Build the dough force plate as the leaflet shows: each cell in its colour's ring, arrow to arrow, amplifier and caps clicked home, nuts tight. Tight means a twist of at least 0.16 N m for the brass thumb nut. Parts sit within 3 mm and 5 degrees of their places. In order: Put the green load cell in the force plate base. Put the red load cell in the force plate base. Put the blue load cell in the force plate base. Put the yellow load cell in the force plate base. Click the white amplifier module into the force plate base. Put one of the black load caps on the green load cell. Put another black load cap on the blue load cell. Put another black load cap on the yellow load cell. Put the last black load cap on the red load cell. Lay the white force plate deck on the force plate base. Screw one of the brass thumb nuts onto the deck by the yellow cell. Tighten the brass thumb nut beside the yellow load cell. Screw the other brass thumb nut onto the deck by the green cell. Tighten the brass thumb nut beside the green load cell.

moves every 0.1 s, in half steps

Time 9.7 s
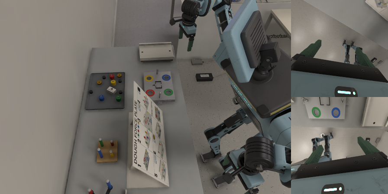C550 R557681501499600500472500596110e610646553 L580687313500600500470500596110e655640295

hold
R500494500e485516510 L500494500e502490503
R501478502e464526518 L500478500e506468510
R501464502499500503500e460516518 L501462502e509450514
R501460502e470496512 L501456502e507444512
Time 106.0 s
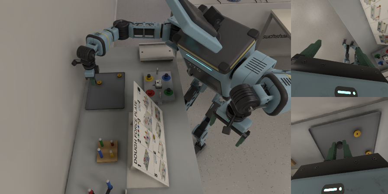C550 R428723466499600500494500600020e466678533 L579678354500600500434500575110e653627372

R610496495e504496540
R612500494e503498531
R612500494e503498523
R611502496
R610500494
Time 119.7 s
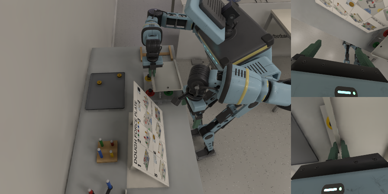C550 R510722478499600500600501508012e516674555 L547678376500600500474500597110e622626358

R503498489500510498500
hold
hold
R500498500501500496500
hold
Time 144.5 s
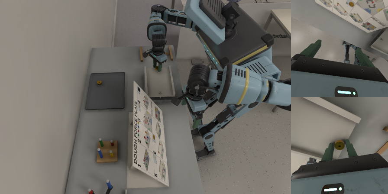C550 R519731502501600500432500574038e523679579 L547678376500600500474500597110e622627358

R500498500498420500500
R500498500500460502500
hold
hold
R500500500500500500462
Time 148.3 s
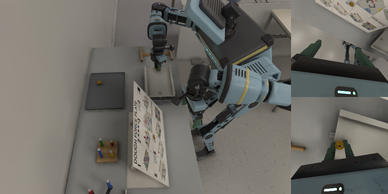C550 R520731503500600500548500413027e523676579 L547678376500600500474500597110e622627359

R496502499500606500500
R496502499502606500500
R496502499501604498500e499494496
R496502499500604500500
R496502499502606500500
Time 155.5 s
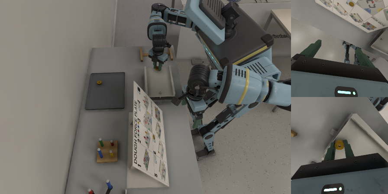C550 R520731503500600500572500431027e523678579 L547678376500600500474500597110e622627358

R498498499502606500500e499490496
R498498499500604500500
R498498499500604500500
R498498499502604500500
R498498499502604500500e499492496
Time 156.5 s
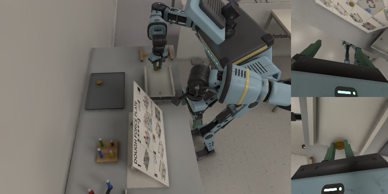C550 R520731502500600500409500458027e523676579 L547678376500600500474500597110e622627358

hold
hold
hold
R498498500500500500511
hold
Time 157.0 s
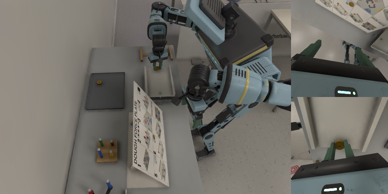C550 R519731502500600500405500468034e523675580 L547678376500600500474500597110e622627359

hold
hold
R500500500502492500500
R500500500500456500500
R500500500500418500500
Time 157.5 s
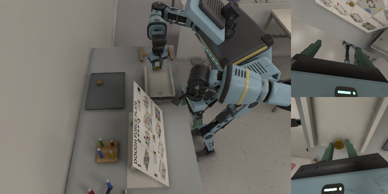C550 R519731502500600500408500461038e523675579 L547678376500600500474500597110e622627359

R500502500500400500500
R500500500498396500500e500500502
R500500500498396500500
R500500500500394500500
R500500500500394500500
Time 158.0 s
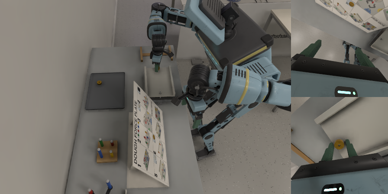C550 R519731502501600500487500401038e523677579 L547678376500600500474500597110e622627359

R500500500498396500500e501500504
R500500500498398500500
R500500500498396500500
R500500500498396500500e500502502
R500500500499396502500
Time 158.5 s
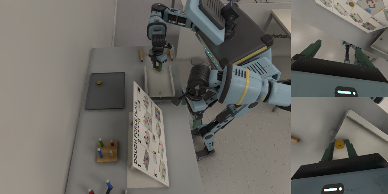C550 R519731502501600500575499434038e523677579 L547678376500600500474500597110e622627359

R500500500500396502500
R500500500500396500500e500500498
R500500500500396500500
R500500500498396500500
R500500500498396500500
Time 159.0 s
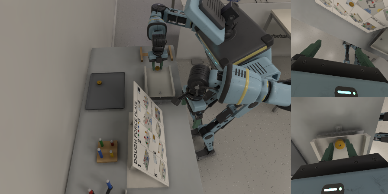C550 R519731502500600500597500526038e523678579 L547678376500600500474500597110e622627359

R500500500500396500500e500498498
R500500500500396500500
R500500500498396500500
R500500500498396500500
R500500500500396500500e500498498
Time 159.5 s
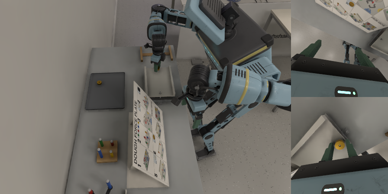C550 R519731502500600500533500595038e523679579 L547678376500600500474500597110e622627358

R500500500500396500500
R500500500498402500500
R500500500500438500500
hold
R500500500
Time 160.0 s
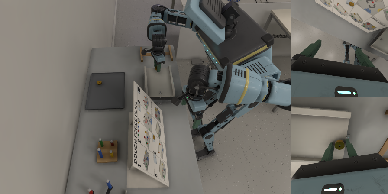C550 R519731502501600500467500594038e523679579 L547678376500600500474500597110e622626358

R500500500500500500462
hold
hold
hold
hold
hold
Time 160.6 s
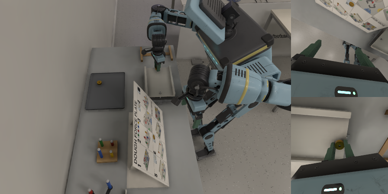C550 R519731502501600500467500594027e523679579 L547678376500600500474500597110e622626358

R500500500500546500500e500494500
R500500500500590500500
R500500500500606500500
R500500500500606500500e500498502
R500500500502606500500
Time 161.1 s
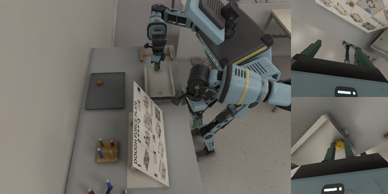C550 R519731503500600500547500588027e523679580 L547678376500600500474500597110e622627359

R500500498502606500500
R500500498502606500500e499492496
R500500498502608500500
R500500498501608498500
R500500498500606498500
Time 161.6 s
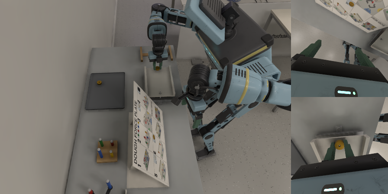C550 R520731503500600500600500508027e523678580 L547678376500600500474500597110e622627359

R499500496500608500500e499492496
R497500497502608500500
R497500497500606498500
R497500497500606500500
R497500497500608500500
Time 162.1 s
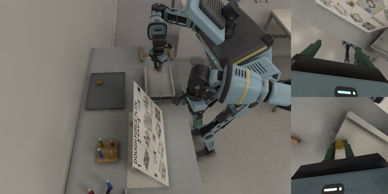C550 R520731503500600500560500420027e523677579 L547678376500600500474500597110e622627359

R497500497500608500500e500494498
R495500497500606500500
R496500499500606500500
R496500499502608500500e500492498
R496500499502608500500
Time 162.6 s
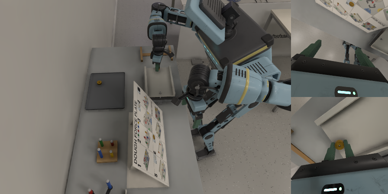C550 R520731502500600500466500406028e523676579 L547678376500600500474500597110e622627358

R496500499500610500500
R498500499500604500500
R500500498502566500500
R500500498500524500500
hold
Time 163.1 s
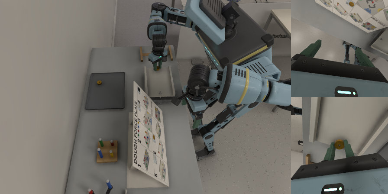C550 R519731503500600500419500441028e523676579 L547678376500600500474500597110e622627358

hold
hold
R498500499500500500514
hold
hold
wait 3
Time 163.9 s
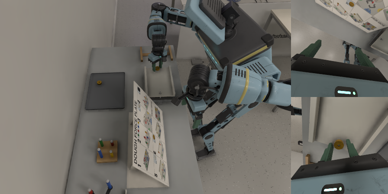C550 R519731502500600500419500442042e523676579 L547678376500600500474500597110e622627358

R500500500500456500500e500496498
R500500500500412500500
R500498500498396500500
R500498500498404500500
R500500500500438500500e500496498
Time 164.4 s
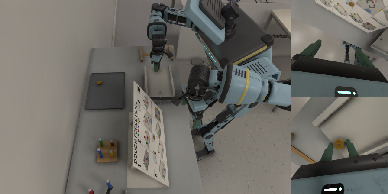C550 R519731502500600500475500403042e523677579 L547678376500600500474500597110e622627359

hold
R500500500
R500500502500500500460
R500500502500500500460
R500500500500500500463
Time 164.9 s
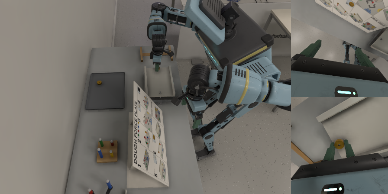C550 R519731503500600500485500401029e523676579 L547678376500600500474500597110e622627359

hold
hold
hold
R500500500500544500500
R500500500500588500500
R501500498500604500500
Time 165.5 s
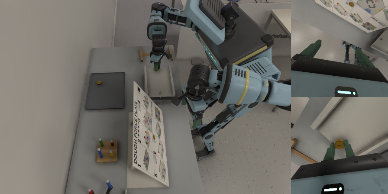C550 R519731503500600500447500415030e523676579 L547678376500600500474500597110e622627359

R500500498500600500500e500496500
R500500498500564500500
hold
R500500498500504500500
hold
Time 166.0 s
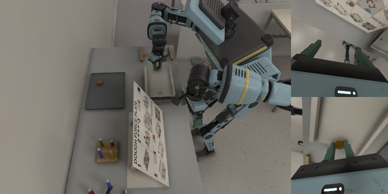C550 R520731503500600500419500442028e523676579 L547678376500600500474500597110e622627359

hold
R498500499500498500514
hold
hold
hold
hold
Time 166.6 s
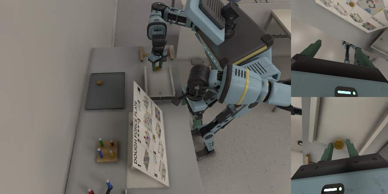C550 R519731502500600500419500441042e523676579 L547678376500600500474500597110e622627359

hold
R500480500
R496460501500498500504
R483464504500486500500
R467480508500472500500
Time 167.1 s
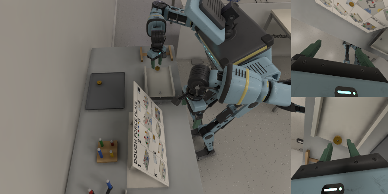C550 R517724503500600500424500435046e523673579 L547678376500600500474500597110e622627359

R457492509500466500500
R457496509500464500500
R457498509500462500500
R457500509500460500500e500498500
R457500509500462500500e500496500
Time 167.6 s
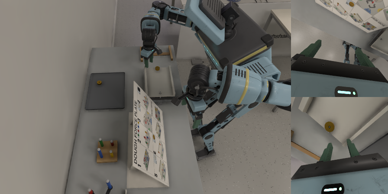C550 R505723506501600500451501413046e523674580 L547678376500600500474500597110e622627359

R457500509499462502500
R457502509499462502500
R455500509500462500500
R456500507500462500500
R456500507500462500500
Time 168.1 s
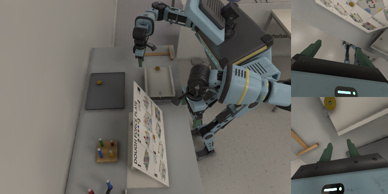C550 R493723508501600500485500401046e523674579 L547678376500600500474500597110e622627359

R457500509500462502500
R457500509499462502500
R457502509498462500500
R457502509500462500500
R457500509500462502500
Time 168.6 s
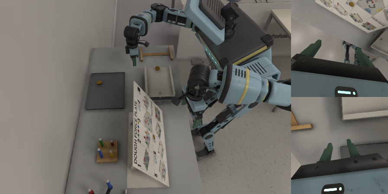C550 R481724511501600500521500402046e521675576 L547678376500600500474500597110e622627359

R457500509500462502500
R457500509500462500500
R457500509500462500500
R455502509498462500500
R457504509499462502500
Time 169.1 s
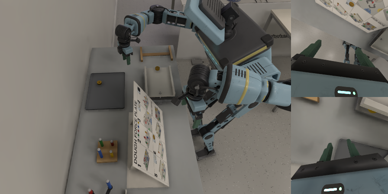C550 R469724513501600500554499416046e520676571 L547678376500600500474500597110e622627359

R457506509500462502500e495496481
R458508506500462500500e494496475
R458512506500462500500
R461520508500462502500
R465526509499462502500
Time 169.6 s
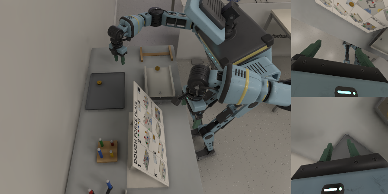C550 R458727516500600500580500440046e518676565 L547678376500600500474500597110e622627359

R471530507498462500500
R481534505500464500500
R490534501500468502500
R496522501500482502500
R498506500500494500500
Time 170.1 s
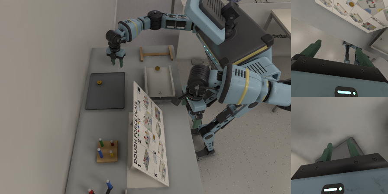C550 R454734517500600500593500463046e517680561 L547678376500600500474500597110e622627358

hold
hold
hold
hold
B505500503
B517500512
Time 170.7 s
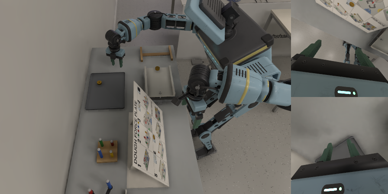C550 R454734516500600500593500463046e516680561 L547678375499600500474500597110e622627358

B532500522
B544500530
B549500533
B545501531
B533501523
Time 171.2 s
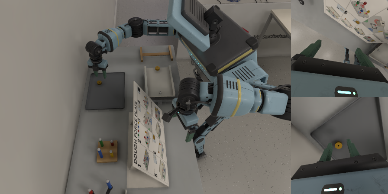C550 R428735488501600500597499474046e488680542 L536678359500600500463500593110e615627352

B517500512
hold
hold
hold
hold
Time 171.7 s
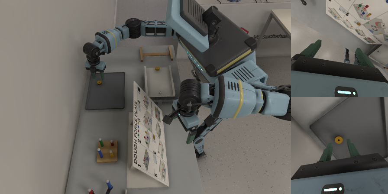C550 R427734486500600500597500475046e483680538 L537678358500600500462500593110e613627351

hold
hold
hold
hold
hold
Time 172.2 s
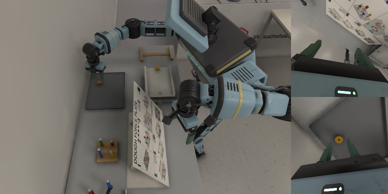C550 R427734486500600500597500475046e483680538 L537678358500600500462500593110e613627351

R498522502500492500500
R498544504500484500500
R498554504500486500500
R498548500498492500500
R500530500
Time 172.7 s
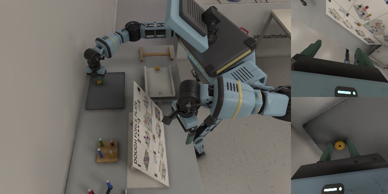C550 R426745486501600500599499484046e483685538 L537678358500600500462500593110e613627351

hold
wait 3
R502500500
hold
hold
hold
